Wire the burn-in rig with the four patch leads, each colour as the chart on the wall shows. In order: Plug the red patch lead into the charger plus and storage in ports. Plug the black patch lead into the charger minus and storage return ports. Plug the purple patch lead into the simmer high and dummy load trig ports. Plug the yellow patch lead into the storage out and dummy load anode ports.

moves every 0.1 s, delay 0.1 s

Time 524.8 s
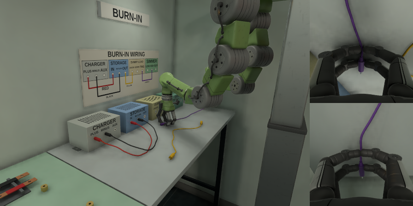C514 R595587583500600500417500556000t518493629i518505630m482511629r482488629e615537509 L515595511500600500556500417001t519510631i518492631m482486631r482515631e550537443

Lt500496500i500505500
Lt500495500i500506500
Lt500497498i500505497m500505498r500495498
Lt500491492i500515489m500514492r500486492
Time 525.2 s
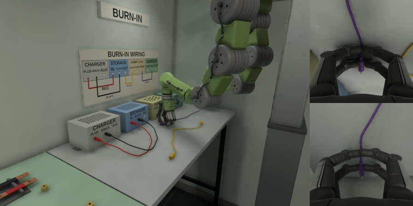C514 R595587583500600500417500556000t518493629i518505630m482511629r482488629e615537509 L515595511500600500556500417000t518508632i518493633m482485631r482515631e550537443

Lt500485488i500523482m500522486r500478487
Lt500484487i500524480m500523484r500478485
Lt500485489i500523482m500522486r500479486
hold
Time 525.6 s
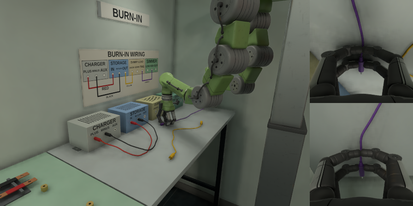C514 R595588583500600500417500556000t518493629i518505630m482511629r482488629e615537509 L515595511500600500556500417000t519507630i518495630m482488629r482511629e550537443

R501498499
R500493498 L501495499
R498487496500499500500 L502489500
R493479494500494500500 L503480501
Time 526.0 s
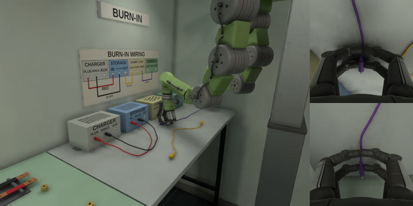C514 R595586582500600500417500556000t518493629i518505630m482511629r482488629e615536509 L515594511500600500556500417000t519507630i518495630m482488629r482511629e550537443

R489475493500489500500 L504472502500501500500
R487479495500486500500 L507468505500504500500
R486487496500483500500 L509469509500508500500
R486493497499482500500 L509477512500512500500
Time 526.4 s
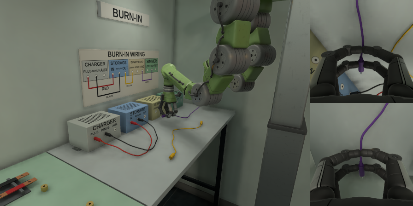C514 R590577580500600501409500541000t518493629i518505630m482511629r482488629e615534509 L517582513500600500552500415000t519507630i518495630m482488629r482511629e550535444

R486495498499482500500 L510485514500515500500
R486496499500482501500 L510491514500515500500
R487498499500481501500 L509494514500515500500
R487498498500481500500 L509496513500516499500
